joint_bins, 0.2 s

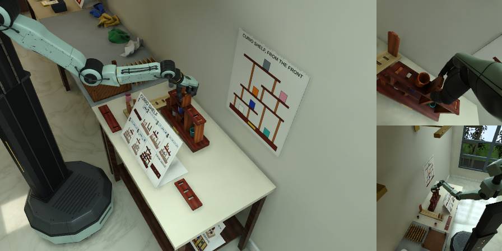R joints -27 40 59 19 -66 -31, 695 401 1043, 0 1 -100, 57 83 0, 32, tips 19 21 148, 19 90 150, 8 54 75, -14 52 67. Torso joints 834. Base. Camera 1157 -763 2111, -25 65 -72, 92 39 4

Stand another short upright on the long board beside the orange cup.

128 127 129 128 128 128 38 128 128 128 128 128 128 128 128 128 128 128 128 128 128 128 128
